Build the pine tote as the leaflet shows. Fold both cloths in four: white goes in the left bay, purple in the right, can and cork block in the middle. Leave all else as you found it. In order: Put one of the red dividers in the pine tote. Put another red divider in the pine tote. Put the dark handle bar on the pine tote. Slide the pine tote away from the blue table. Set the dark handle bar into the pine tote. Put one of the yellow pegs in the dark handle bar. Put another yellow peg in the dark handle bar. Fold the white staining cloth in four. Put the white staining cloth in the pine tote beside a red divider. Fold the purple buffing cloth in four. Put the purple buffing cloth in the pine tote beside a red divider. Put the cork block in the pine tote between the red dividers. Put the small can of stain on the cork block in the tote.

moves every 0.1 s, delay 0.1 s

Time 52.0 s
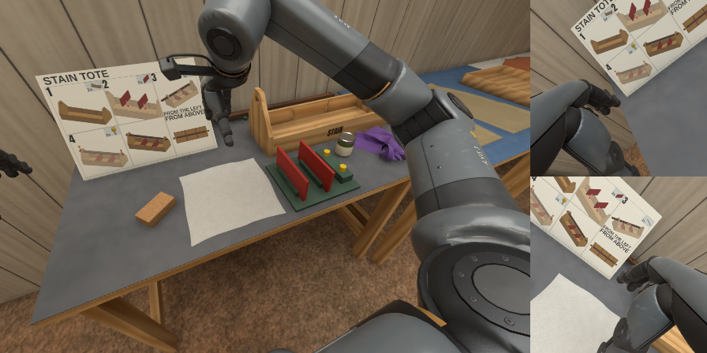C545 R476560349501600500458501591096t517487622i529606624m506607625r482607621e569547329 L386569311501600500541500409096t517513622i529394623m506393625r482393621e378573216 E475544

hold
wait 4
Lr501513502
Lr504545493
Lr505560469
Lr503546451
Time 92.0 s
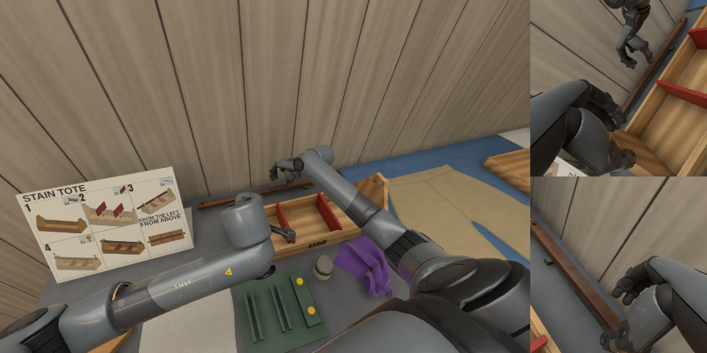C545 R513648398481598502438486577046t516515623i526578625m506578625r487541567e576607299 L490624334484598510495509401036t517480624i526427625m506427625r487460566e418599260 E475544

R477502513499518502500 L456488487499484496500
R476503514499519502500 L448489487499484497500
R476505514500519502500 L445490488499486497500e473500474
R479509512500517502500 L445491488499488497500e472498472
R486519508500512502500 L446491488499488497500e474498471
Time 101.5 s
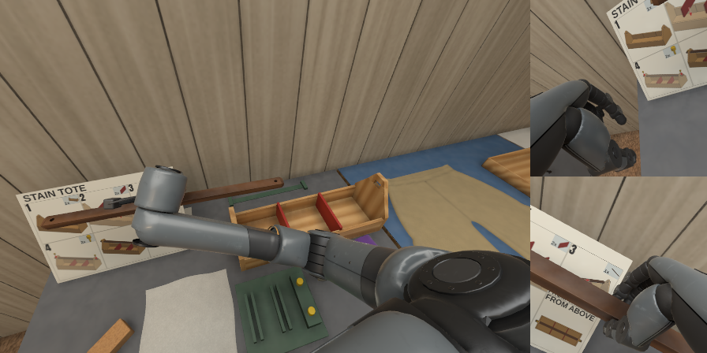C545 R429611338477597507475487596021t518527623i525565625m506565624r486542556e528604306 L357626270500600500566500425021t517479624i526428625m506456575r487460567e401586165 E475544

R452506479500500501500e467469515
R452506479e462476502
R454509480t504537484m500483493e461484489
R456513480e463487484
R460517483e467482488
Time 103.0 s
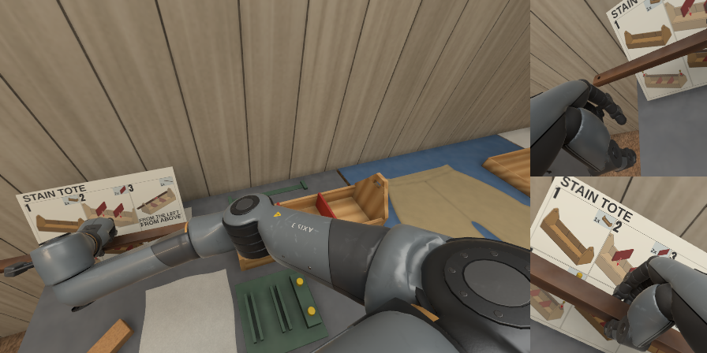C545 R388635320476597507475487596022t516527623i525565625m506565625r486542556e496582302 L357626270500600500566500425021t517479624i526428625m506456575r487460567e401586165 E475544

hold
hold
Re500510494
Re502520487
R500500499e501522482
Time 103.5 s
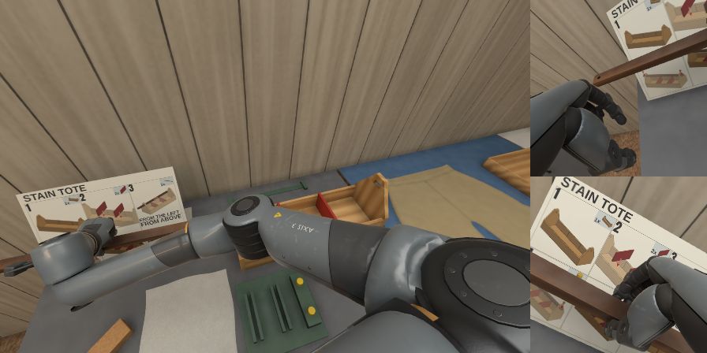C545 R388635321476597507475487596022t516527623i525565625m506565625r486542556e497586300 L358626270500600500566500425021t517479624i526428625m506456575r487460567e401586165 E475544

R500500498e500521480
R501501499500500499500e500517481
Re499510488
hold
hold
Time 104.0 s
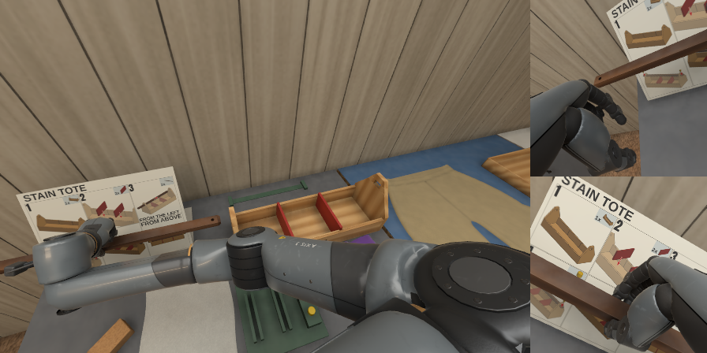C545 R388635321477597507475487596022t516527623i525565625m506565625r486542556e497593293 L358626270500600500566500425021t517479624i526428625m506456575r487460567e401586165 E475544

R500501502499501498500
R501503503498501496500t506537484e495492501
R504502504498501497500
R508501504e505498510
R511500504e509500514
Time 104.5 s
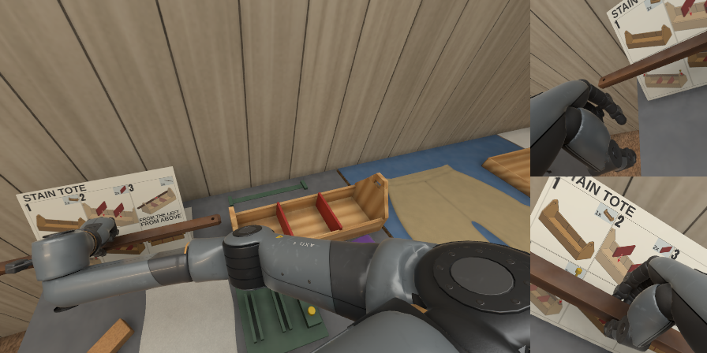C545 R389636322481598505476491597022t517527623i525565625m506565625r486542556e497591295 L358626270500600500566500425021t517479624i526428625m506456575r487460567e401586165 E475544

R511499503500500499500e509500512
R507499502
hold
R500500499
hold
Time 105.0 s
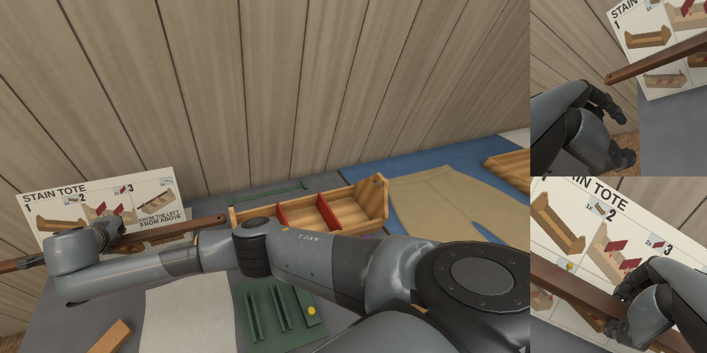C545 R392636323481598505476491597021t517527623i525565625m506565625r486542556e499591298 L358626270500600500566500425021t517479624i526428625m506456575r487460567e401586165 E475544

R500499500
R497498501
R494497501e494491501
R497498501e498492505
R503499502e504496508
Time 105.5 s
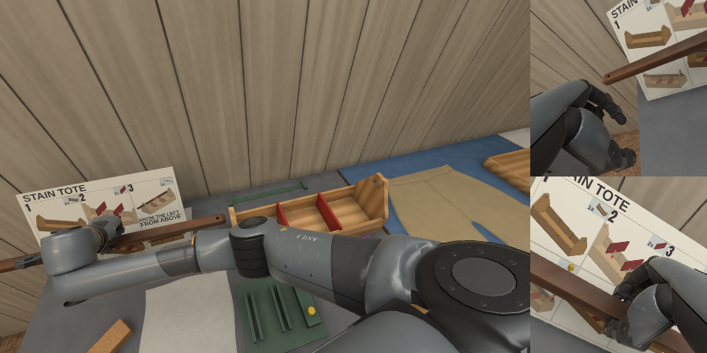C545 R391636323481598505476491597021t517527623i525565625m506565625r486542556e498589298 L358626270500600500566500425021t517479624i526428625m506456575r487460567e401586165 E475544

R508499503e508499510
R511498504e510499512
R511499503e511499512 L501499500
R510499503e510499511
R506499502e506498507
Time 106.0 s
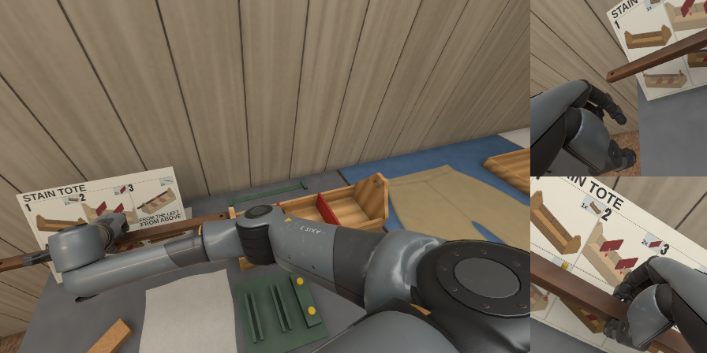C545 R395636324481598504475491597022t517527623i525565625m506565625r486542556e502588304 L357626270500600500566500425021t517479624i526428625m506456575r487460567e401586165 E475544

hold
hold
hold
R503499501
hold
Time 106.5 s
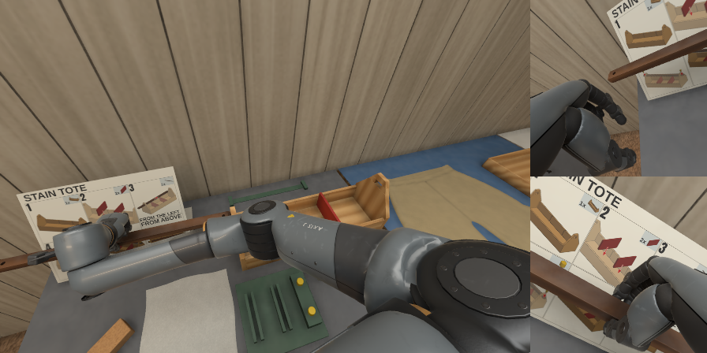C545 R396636325481598504475491596022t517527623i525565625m506565625r486542556e503588305 L358626270500600500566500425021t517479624i526428625m506456575r487460567e401586165 E475544

hold
R520500506
R538500511
R549501516
R549500514e544509520
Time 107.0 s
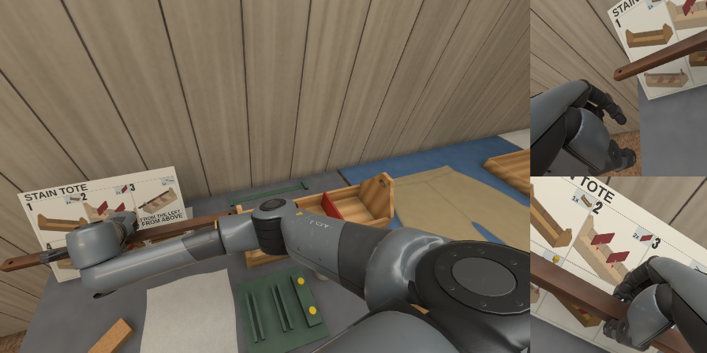C545 R406636328481598505475491596022t517527623i525565625m506565625r486542556e516592311 L358627270501600500566500425021t517479624i526428625m506456575r487460567e402586165 E475544

R549501514500500499500e544506518
R546501512e544505514
R544500512e543504511
R546500513e543502509
R547500514e544500506
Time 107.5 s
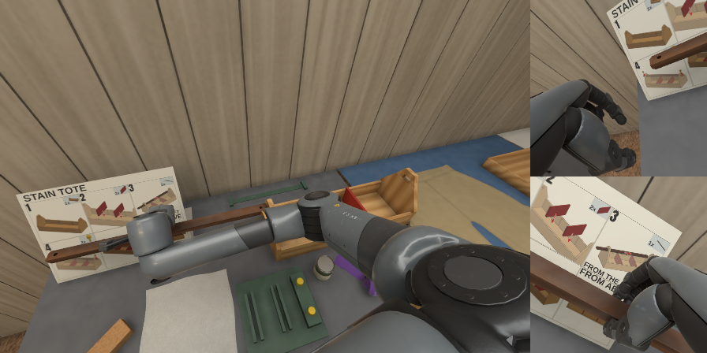C545 R429636334481598505474490596022t517527623i525565625m506565625r486542556e539594318 L358626270501600500566500425021t517479624i526428625m506456575r487460567e401586165 E475544

R547501514500500499500e543498504
R543501512500500498500e539496503
R538501511500501497500
R530501509501501496500
R525502508501501495500
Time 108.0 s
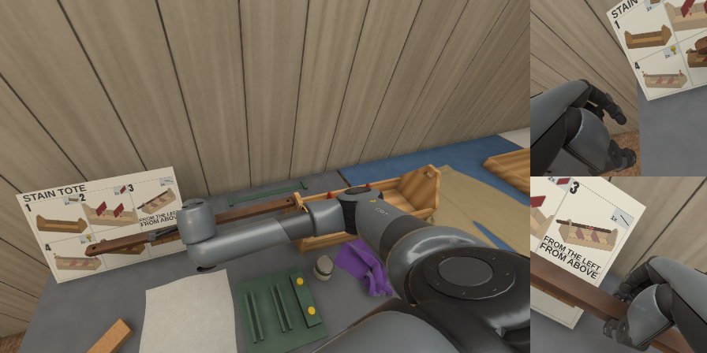C545 R449637339483598505474491596022t517527623i525565625m506565625r486542556e557593319 L358626270500600500566500425021t517479624i526428625m506456575r487460567e401586165 E475544

R523502508501500495500
R523502508502500495500
R516501505501501496500
R508500503
hold
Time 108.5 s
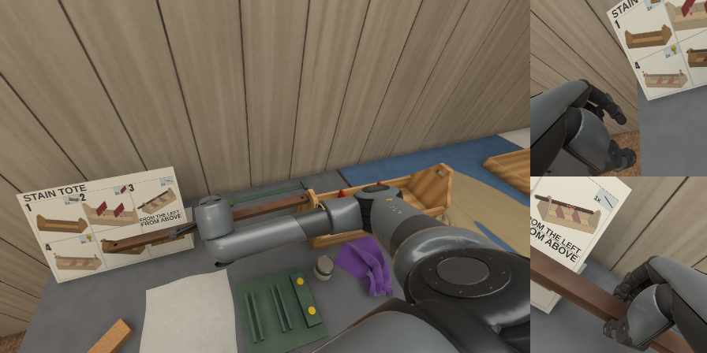C545 R458638342490599506473491596022t517527623i525565625m506565625r486542556e562592319 L358626270500600500566500425021t517479624i526428625m506456575r487460567e401586165 E475544

hold
hold
R496499499
R489498497e488501502
R485496495500501502500e487501502
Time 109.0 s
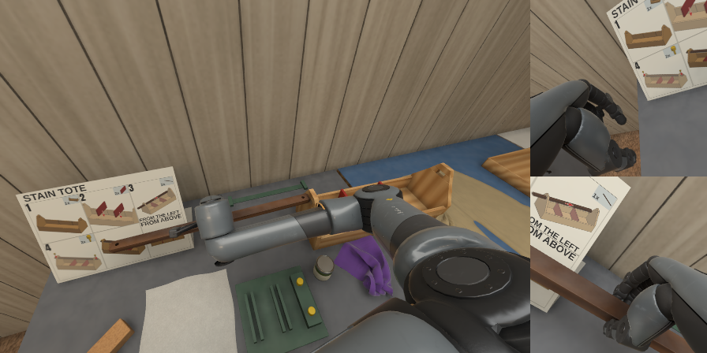C545 R457638342490599506473491596022t517527623i525565625m506565625r486542556e559592319 L357626270500600500566500425021t517479624i526428625m506456575r487460567e400586165 E475544

R486495495500501503500e490502501
R493495497500501503500e496501500
R501497499 L500499499
R508498502
R511499503 L501500500
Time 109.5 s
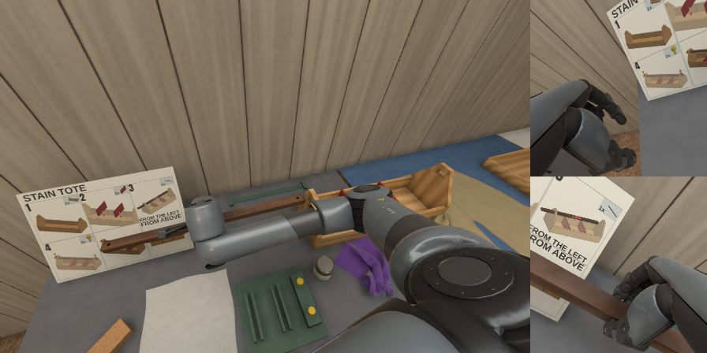C545 R454636340487599506475491596022t517527623i525565625m506565625r486542556e559592320 L357626270500600500566500425021t517479624i526428625m506456575r487460567e401586165 E475544

R508499502
hold
L500500500
hold
R499499499500500501500
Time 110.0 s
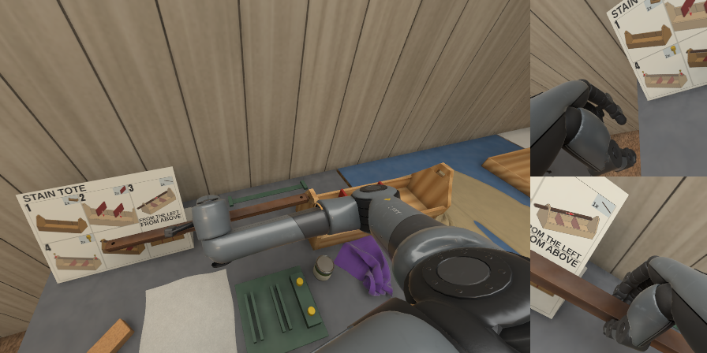C545 R456636341487599506475491596022t517527623i525565625m506565625r486542556e561592319 L358626270500600500566500425021t517479624i526428625m506456575r487460567e401586165 E475544

R497499499499500503500
R494500498498500504500
R495500499499500503500
R499499500500500503500
R505499501
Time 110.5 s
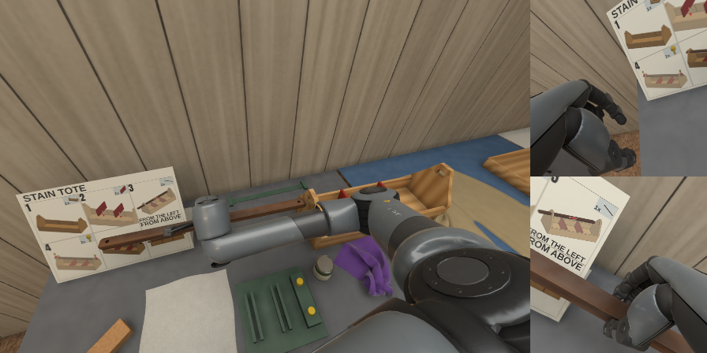C545 R454636341482598505475491597022t517527623i525565625m506565625r486542556e561593318 L358626270500600500566500425021t517479624i526428625m506456575r487460567e401586165 E475544

R509499501
R507499501
hold
hold
hold
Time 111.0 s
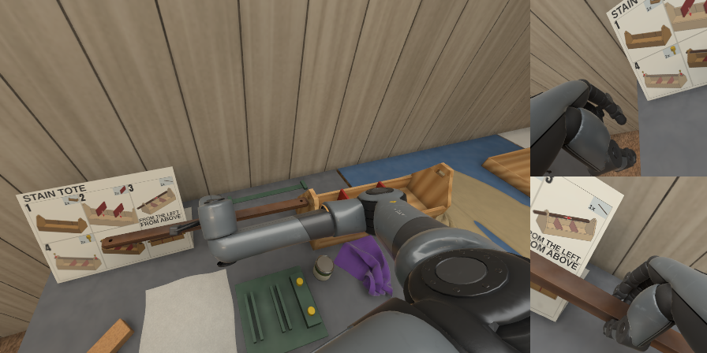C545 R456636341480598505476491597022t517527623i525565625m506565625r486542556e563593318 L357626270500600500566500425021t517479624i526428625m506456575r487460567e401586165 E475544

hold
R501497501
R502495501
R504496501
R506499502
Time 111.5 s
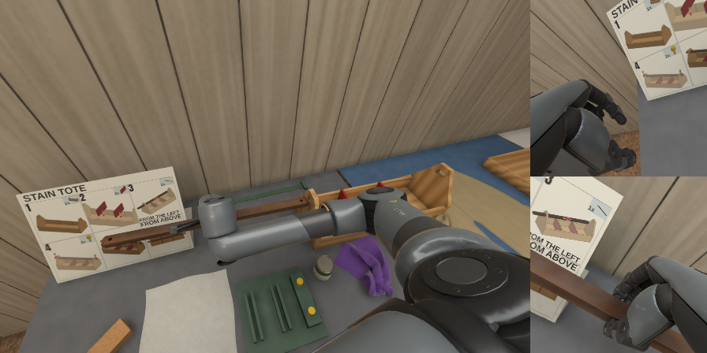C545 R457635341480598505476491597022t517527623i525565625m506565625r486542556e564592318 L357626270500600500566500425021t517479624i526428625m506456575r487460567e401586165 E475544

R509500502
R510499502
R511499502
R512499503e511493500
R508499502
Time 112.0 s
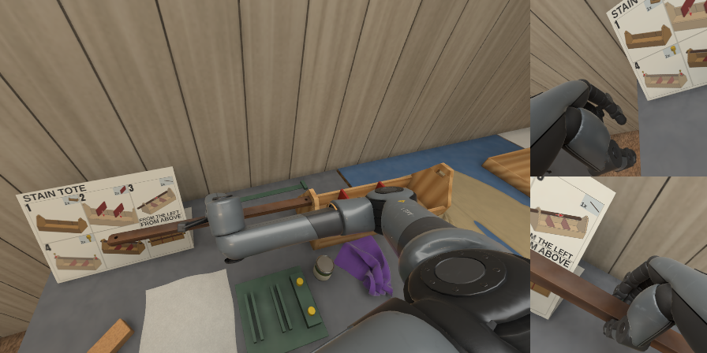C545 R462635343480598505476491597022t517527623i525565625m506565625r486542556e570590317 L357626270500600500566500425021t517479624i526428625m506456575r487460567e401586165 E475544

hold
hold
hold
R517500504
R534500508499500499500
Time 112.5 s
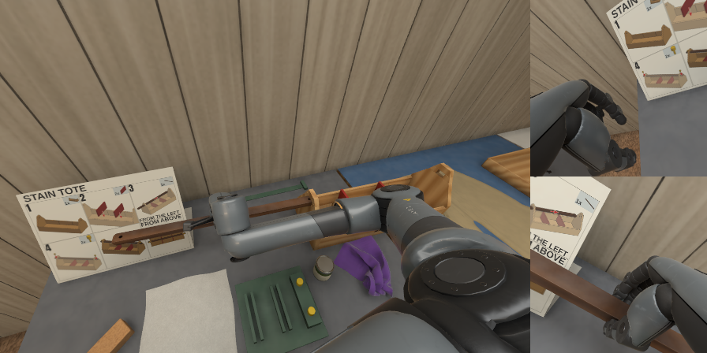C545 R463635343480598505476491597022t517527623i525565625m506565625r486542556e573589317 L358627270500600500566500425021t517479624i526428625m506456575r487460567e401586165 E475544

R543500510
R542501509e538479490
R541501509t504537484m500482491
R540501510500499499500
R540500510
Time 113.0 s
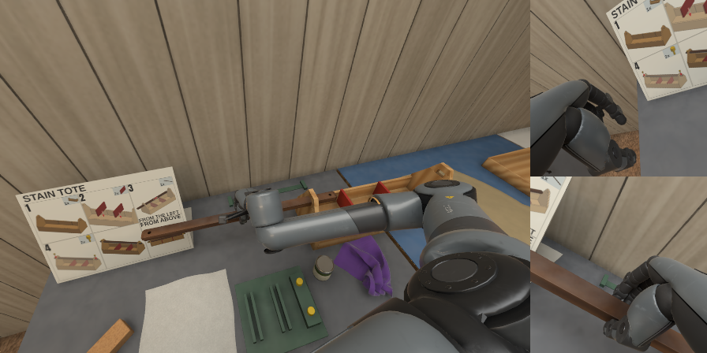C545 R485636349481598504475491597021t517527623i525565625m506565625r486542556e593578311 L357626270500600500566500425021t517479624i526428625m506456575r487460567e400586165 E475544

R538500509500500499500
R524500505
hold
R500500500
hold
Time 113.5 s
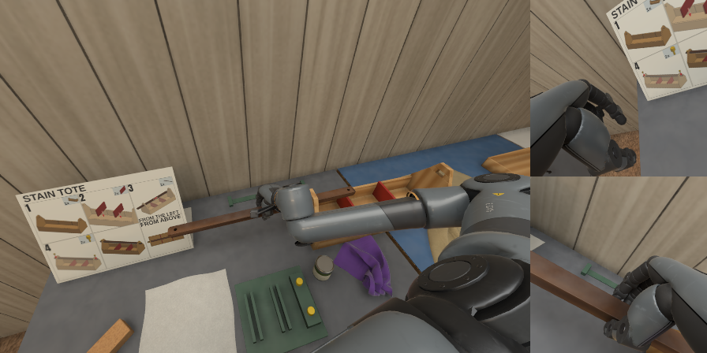C545 R498636352481598504475492596021t517527623i525565625m506565625r486542556e600571306 L357626270500600500566500425021t517479624i526428625m506456575r487460567e400586165 E475544

hold
hold
Re500504498
Re501516492
Re501527486
